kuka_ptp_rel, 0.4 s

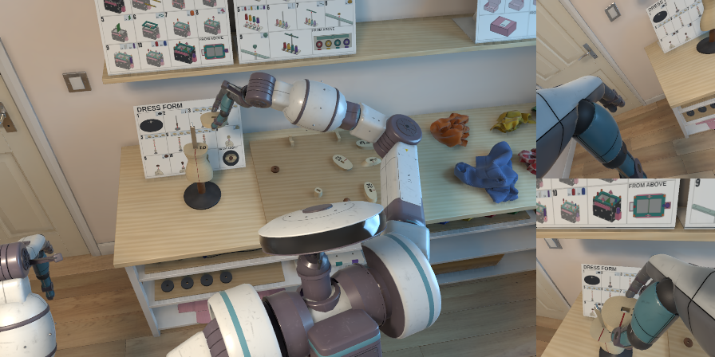R joints 123 36 -73 100 63 -73 95, 834 11 1213, 14 55 -82, 96 -29 -3, 39, tips 22 17 153, 21 97 154, 9 55 78. L joints 27 60 46 120 71 -103 7, 503 596 1107, 0 0 -100, -100 0 0, 119, tips 22 14 152, 30 -130 154, 6 -130 154. Torso joints 412. Base. Camera -305 301 2150, 63 -27 -73, -38 -92 1

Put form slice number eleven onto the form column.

R: PTP_REL {A1 1.05, A2 -6.28, A3 -1.37, A4 -5.56, A5 -2.18, A6 0.50, A7 1.47}
R: GRIP(23.9)
L: PTP_REL {A1 0.31, A2 0.34, A3 0.20, A4 0.20, A5 0.35, A6 -0.25, A7 0.36}
SET_torso({t1 -3.1})
